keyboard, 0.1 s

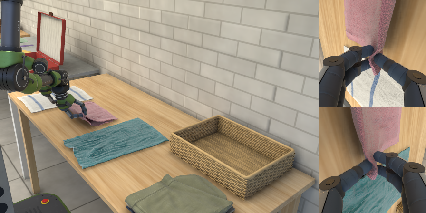R -384 694 1458, 54 73 41, 58 -68 45, 1, tips 0 -9 145, 12 10 147, -12 10 147. L -534 695 1647, 52 73 44, -58 68 -45, 0, tips 0 10 144, 12 -7 147, -12 -6 146. Base. Camera 777, 1 41 91, 100 -2 0

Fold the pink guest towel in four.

R> a6 f6 s5 x1 L> a6 f5 s5 l1
